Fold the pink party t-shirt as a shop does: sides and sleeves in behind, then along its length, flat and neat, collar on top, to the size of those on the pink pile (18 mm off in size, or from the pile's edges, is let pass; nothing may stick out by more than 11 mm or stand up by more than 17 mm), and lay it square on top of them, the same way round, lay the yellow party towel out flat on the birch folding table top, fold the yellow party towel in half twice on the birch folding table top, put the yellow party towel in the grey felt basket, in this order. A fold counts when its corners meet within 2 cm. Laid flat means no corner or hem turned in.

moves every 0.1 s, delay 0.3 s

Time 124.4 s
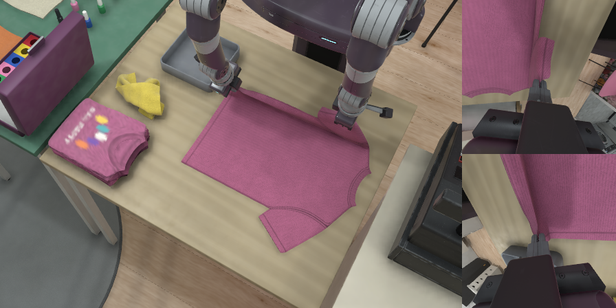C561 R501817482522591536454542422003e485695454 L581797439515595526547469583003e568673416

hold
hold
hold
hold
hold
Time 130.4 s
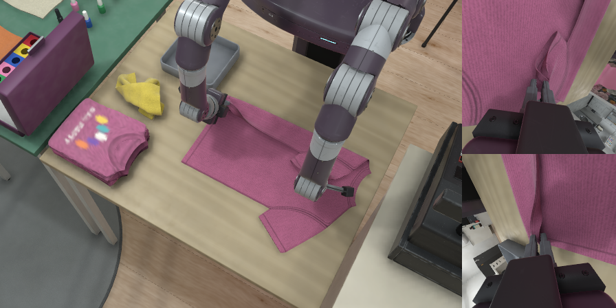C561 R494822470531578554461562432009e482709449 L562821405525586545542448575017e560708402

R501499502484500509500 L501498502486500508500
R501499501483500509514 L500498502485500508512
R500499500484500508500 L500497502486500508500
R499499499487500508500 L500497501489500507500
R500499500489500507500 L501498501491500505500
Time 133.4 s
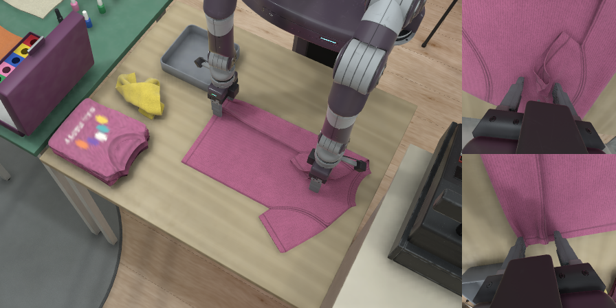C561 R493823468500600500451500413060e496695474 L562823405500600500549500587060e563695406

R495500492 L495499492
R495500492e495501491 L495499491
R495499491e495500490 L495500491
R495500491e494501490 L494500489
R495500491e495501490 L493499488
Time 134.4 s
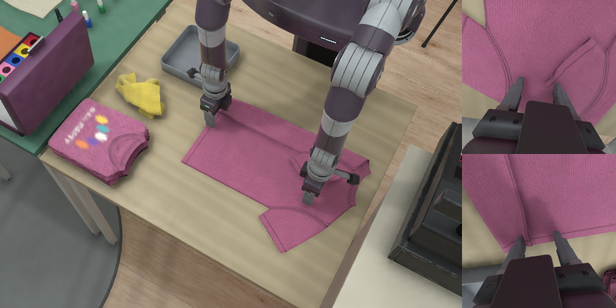C561 R488824459500600500451500413060e492696466 L556823395500600500549500587060e562697405

R496499493 L494499490
hold
R500499501
hold
hold
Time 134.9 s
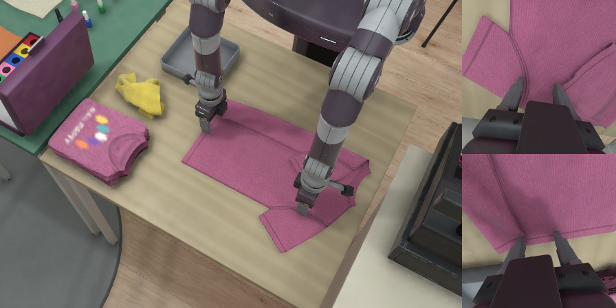C561 R485824454500600500451500413060e489696461 L552823388500600500549500587060e561699404

R502500503
R504500506
R505499507
R504499507 L501499501
R504499508501500500500
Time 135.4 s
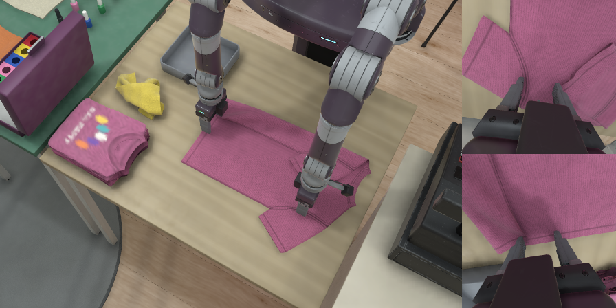C561 R486824454500600500451500413060e489696461 L552823388500600500549500587060e561698404

R504499507
R504499507
R504499506
R503499505
hold
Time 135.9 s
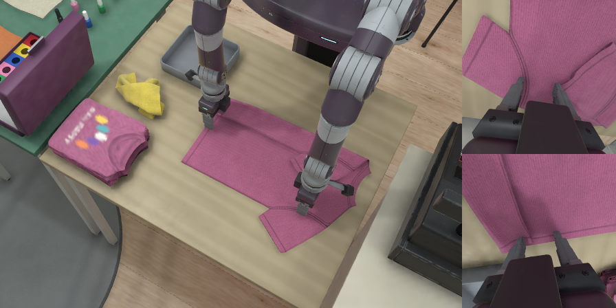C561 R487824458500600500451500413060e490696462 L552823388500600500549500587060e561698404

hold
hold
R500495500 L500495500
R500490501 L499490499500501500500
R500487501 L498488497
R500487500 L497488496
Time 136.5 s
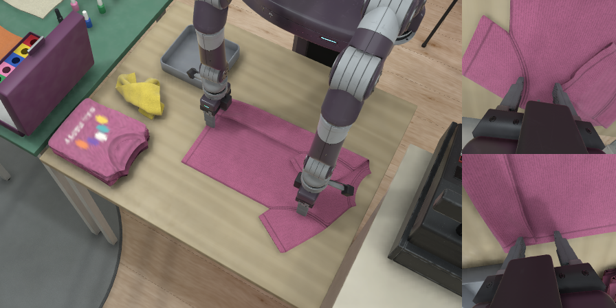C561 R488824459500600500451500413060e490696463 L552823388500600500549500587060e561698404

R499488498 L496489493
R498490496500500500491 L495491490500500500491
R493492489 L492493485
R488494480500500500485 L489494481500500500491
R485495473 L487495477
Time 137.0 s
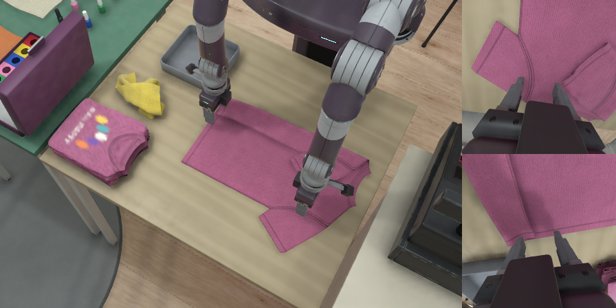C561 R488818458500600500451500413060e491690464 L550817385500600500549500587060e562694405

R484495471500500500494 L486495476500500500494
R486496475 L489497481
R490498482 L492498487
R493499487 L495499491
R494499489499500500500 L496499493
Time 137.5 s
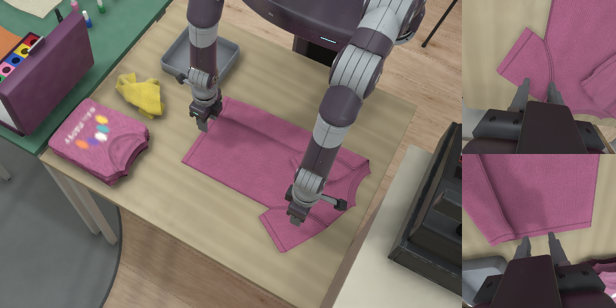C561 R481815446500600500451500413038e489689462 L544815374500600500550500587038e561696404

R495499490 L495498492
R492500488500500500496 L494500491500500500496
R488501481 L492501487
R485503476 L491502484
R486504475 L491504484
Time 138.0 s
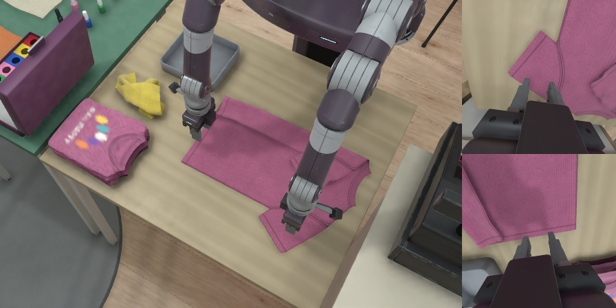C561 R477815439500600500451500413038e488691460 L541815369500600500549500587038e560699403

R487505477500500501494 L492505486499500500494
R489505480 L494504488
R491504484 L495503491
R495502492499500500500
hold
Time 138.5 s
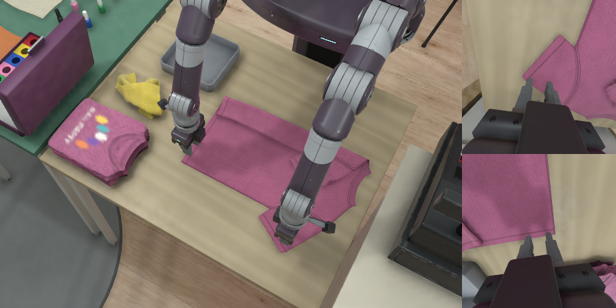C561 R470818427500600501451501413028e485697456 L537817361501600500549499587028e560707402

hold
L501499501
R501500501 L501501501
R501504501 L500504500
R501507501 L500507500500500501500
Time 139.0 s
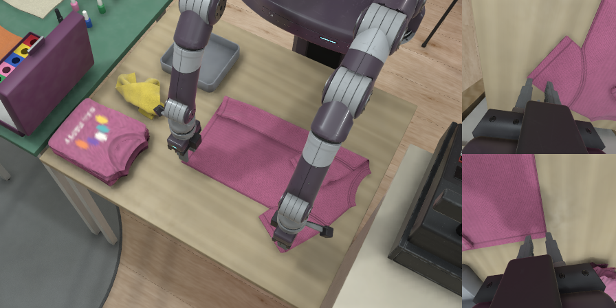C561 R468819424500600500451500413028e485700455 L536818359500600500550500587028e560710402

R501510502 L500509500
R501510502 L500509500
R500509501 L500508500
R500507501 L501507501
hold
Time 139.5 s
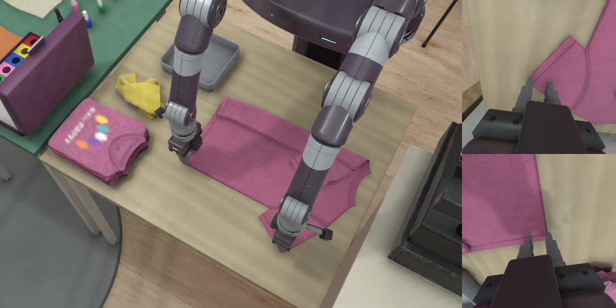C561 R468822424500600501451500413028e484703455 L535821359500600500550500587028e560714402

hold
hold
hold
L500499501
R501501501 L500500501
R501502501 L500502501
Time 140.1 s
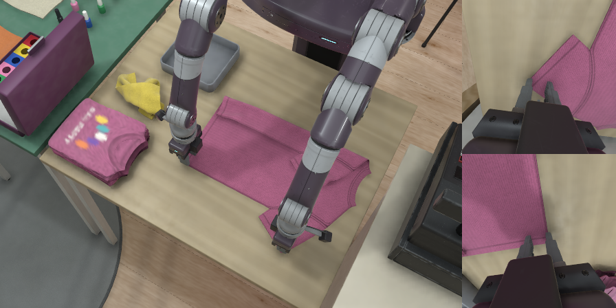C561 R468825424500600500451500413028e484706455 L536824359500600500550500587028e560717402

R500502501 L501502501
R500501501 L501501501
R500502501 L500502501
R500502501
R500502501 L501501501
R501503501500500500495 L501501502500500500495
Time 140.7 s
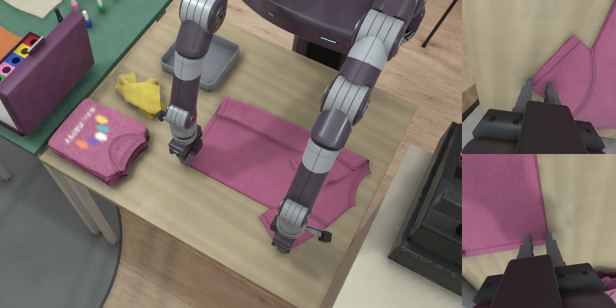C561 R468826424500600500451500413028e484707454 L535824359499600500550500587028e560718402

R501502502 L501502503
R502502504499500500495 L502502503500500500490
R502502504 L502502504
R502502504500500500495 L503502505500500500496
R503502505 L503502505
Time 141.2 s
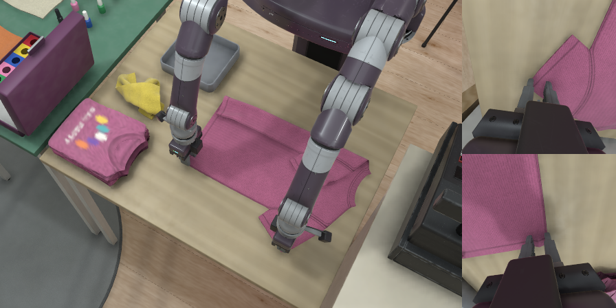C561 R468826424500600500451500413023e484707454 L535824359499600500550501587023e560718402

R503502504500500500496 L503502505501500499496
R503502505 L503502505501500499500
R502502504500500500495 L503501505500500500495
R502502505
R502502504 L502502504
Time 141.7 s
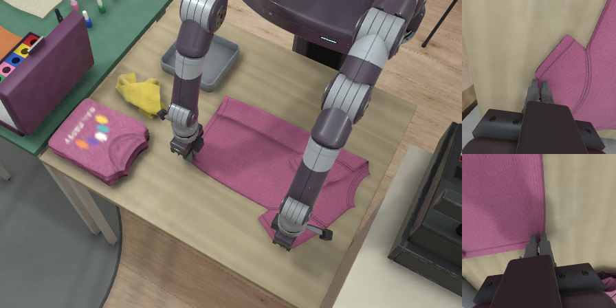C561 R469826426499600500451499413009e484706455 L536824360499600500549501587008e560717402

hold
hold
hold
hold
hold
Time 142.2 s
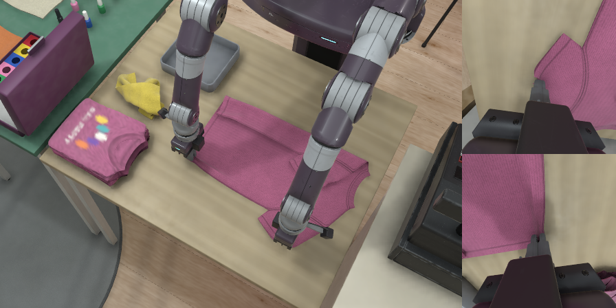C561 R469826426499600499451499413005e485706455 L537824361499600499549501587000e560715402

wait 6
L501497501
L501494502501499498536
L501492501
L500491501
L501491501
L501493502
hold
hold
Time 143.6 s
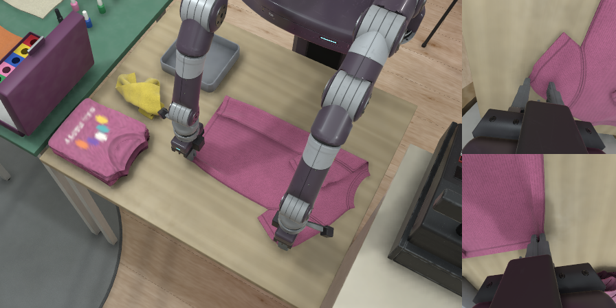C561 R469826426499600500451499413005e485706455 L537822361501600500549500587036e560713402

hold
L500501501
L499503501500501501500
L498505502
L499505502
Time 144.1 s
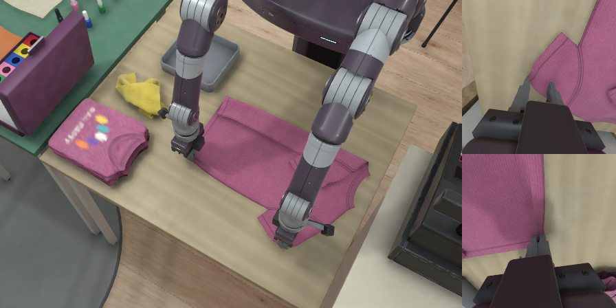C561 R469826426499600500451499413005e485706455 L537820361501600500549499587036e560711402

L499504503
L499504502
hold
L500500501
hold
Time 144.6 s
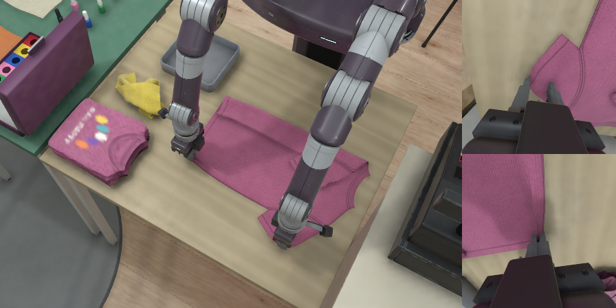C561 R469826426499600500451499413005e485706455 L536823362500600500549500587036e560714402

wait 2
L500501501
L500502501
L500503501
L501503501
hold
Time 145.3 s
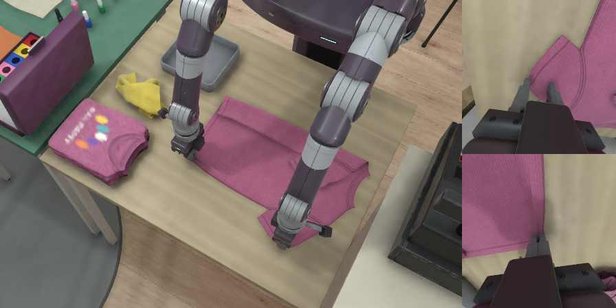C561 R469826426499600500451499413005e485706455 L536824362500600500549500587036e559715402

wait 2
L501503502
hold
L501503502500500500495
hold
L502503503500500500493
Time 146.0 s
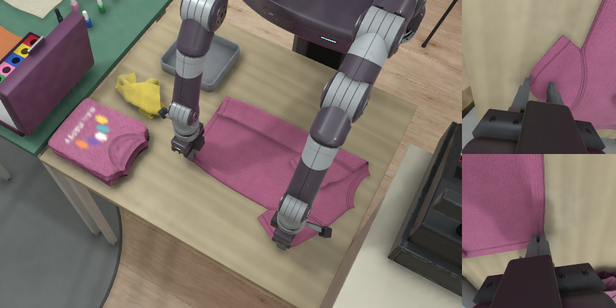C561 R469826426499600499451499413005e485706455 L536825362500600500549500587036e560716402

L502503504
L503503505501500499495
L503503505501500499500
L502503504500500500495
L503503504
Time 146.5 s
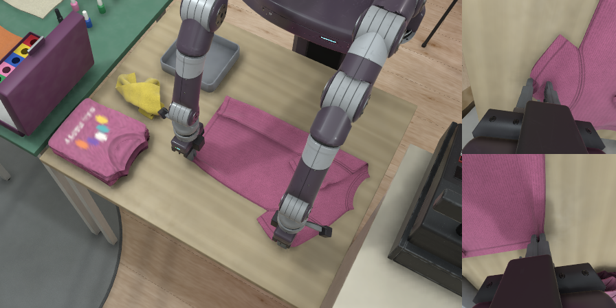C561 R469826426499600500451499413005e485706455 L536825362499600500549501587021e560715402

L503503504501500499494
L503503505501500499500
L502503505500500500495
L503503505500500500495
L503503505
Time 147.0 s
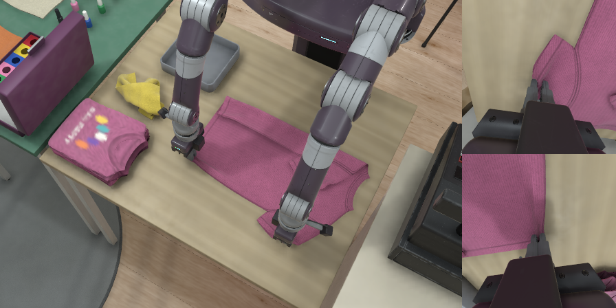C561 R469826426499600500451499413005e485706455 L536825363500600500549500587010e560715402

hold
hold
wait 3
R502499503499500500500 L503495505500500500500
R502496504497500501500 L504488507498500501500
R502492504496500502500 L505481507496500502500
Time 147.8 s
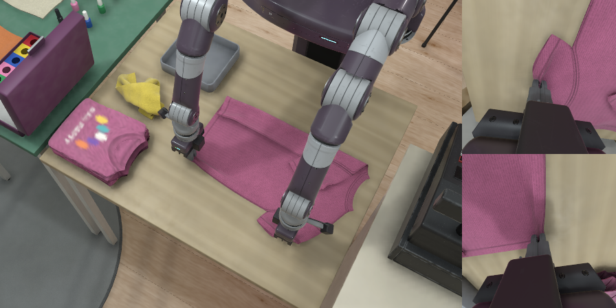C561 R469826426499600500451499413005e485706455 L537825364499600499549501587004e560713402

R502491505496500502500 L506478509496500502500
R503490505496500503500 L506477511496500502500
R503491505495500503500 L507478512496500502500
R503491505495500503500 L508479513495500503500
R502491506494500503500 L509479515494500503500
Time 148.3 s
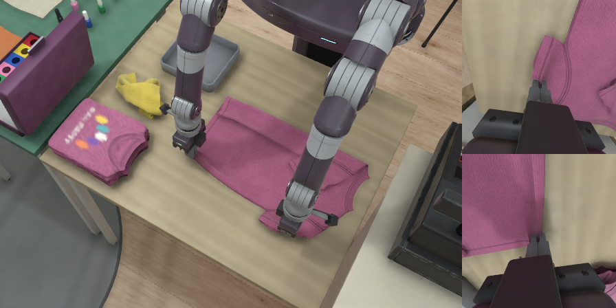C561 R470824428497600495451494413005e485702456 L539818366497600495549506587004e560703403

R503491507493500504500e510495519 L511479519494500503500e502484504
R504492509492500505500e517501532 L513478523493500504500e502486504
R506492511492500505500e521505539 L516478527492500505500
R507492511492500504500 L517479529492500505500
R510495509493500502500 L515485525494500504500
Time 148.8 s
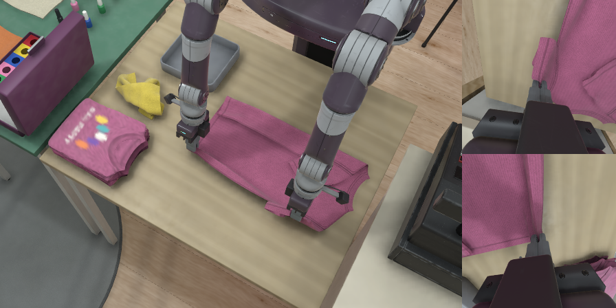C561 R471819430492598485452482414005e488696461 L543807374492599485549517586004e562687407

R506497508494500503500e505498509 L511491520495500503500
R503499508496500504500e502496502 L510495517495500502500e502496507
R501499509495501505500e502497501 L511496519495500502500e504498508
R504500511493500505500e503499503 L514498524493500504500
R507499512491500505500 L517500528492499505500
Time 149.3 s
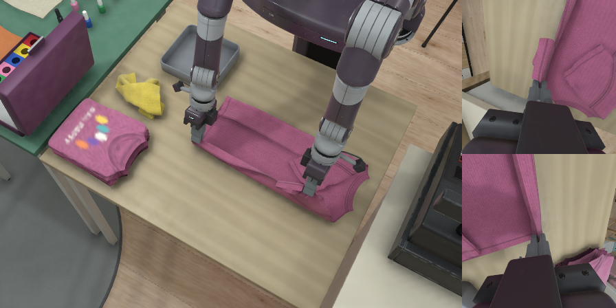C561 R475816435486595471453468418004e495697476 L550799386484595473547532582004e565676412

R507501513491500505500 L517505529491500505500
R506502512491500505500 L517508529491500505500
R506503511492500505500 L515508526491500505500
R506504510492500505500 L514510525492500505500
R506505509492500504500 L513513523493500504500
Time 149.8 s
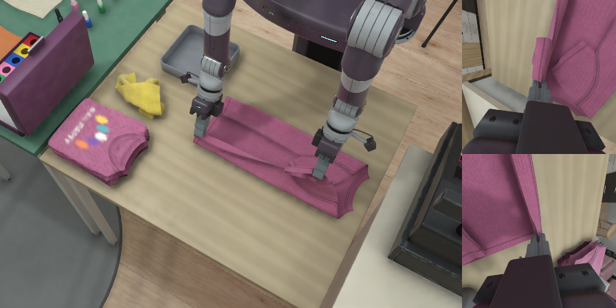C561 R477816440477589460456454423004e497696477 L557799399478589461544545578004e567679414

R504504508494500503500 L510511517495500503500
R502501505497500502500
hold
hold
hold
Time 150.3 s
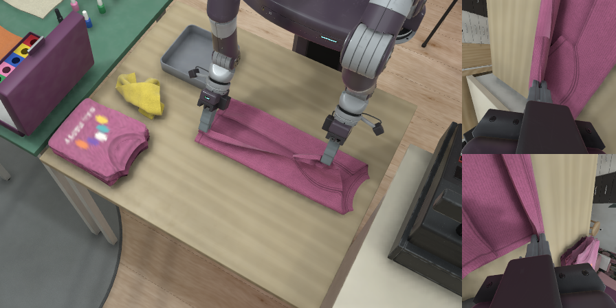C561 R480818444471581448460441430004e497701476 L564804410471582450540558571004e567695415

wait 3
R501501502498500501500 L501504502
R502502504497500502500 L501509503
R503503504496500503500 L501513502
R503504504496500503500 L501514502501500499500
R502504504495500503500e499513495 L501515501
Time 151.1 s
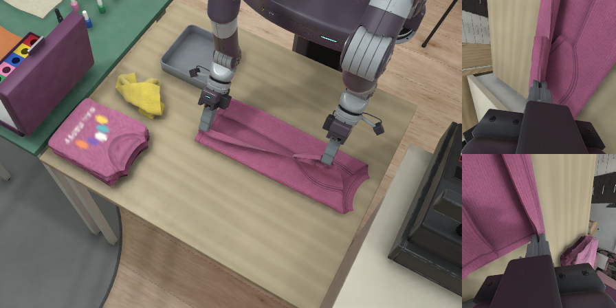C561 R480818445471580447461439431004e497702476 L564805411471581449540558571004e567696415

R501504504495500503500e498513495 L500516501501500499500
R501504503496500502500e499512496 L500516500
R502504503497500502500 L499513499502500499500
R501503502497500502500 L499511498
R501503502 L499509498501500499500
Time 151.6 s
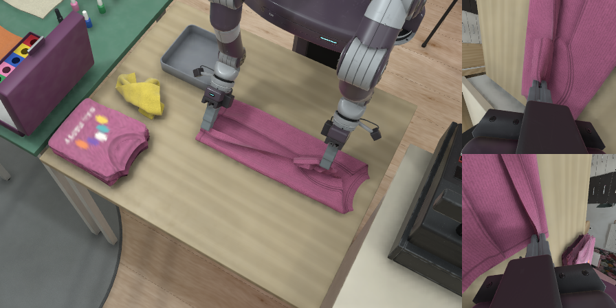C561 R481820447467574441464433435004e497708474 L565813411472582450541557571004e567704414

Re498505495 L500505498
R500500501499500500500 L500501500
hold
hold
hold
